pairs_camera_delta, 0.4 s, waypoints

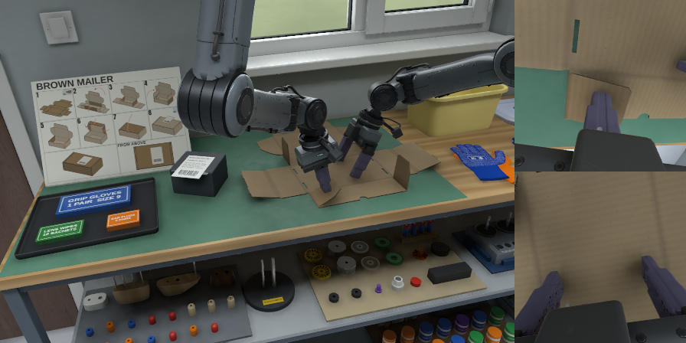R 253 -19 1139, -36 86 37, -24 -47 85, 94. L 171 36 1022, 28 81 52, 93 -36 6, 0. Base. Camera 1376, -6 -87 -49

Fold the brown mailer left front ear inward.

R: position x=+0 y=+4 z=+1 rotation rx=+0.1 ry=+0.1 rz=+0.1 grip=-1 | L: position x=+3 y=+5 z=+4 rotation rx=+0.1 ry=+0.2 rz=-0.4 grip=+1 | base forward=+0 left=+0 turn_left=+0.0
